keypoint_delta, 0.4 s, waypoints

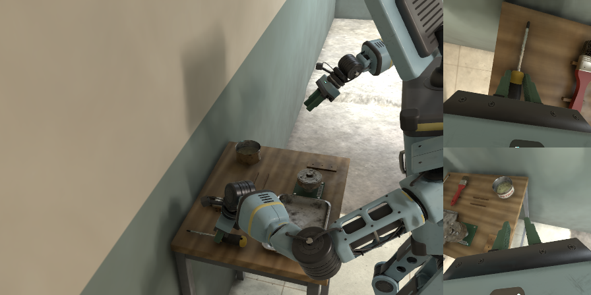R 279 871 1491, -71 70 -7, -9 1 100, 30. L -73 1024 982, -34 93 14, 35 -1 94, 26. Base. Camera 1053, -4 57 82, 100 7 0

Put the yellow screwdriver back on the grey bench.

R501501500499499500499499500 L500504500491500476509500524 B501499500
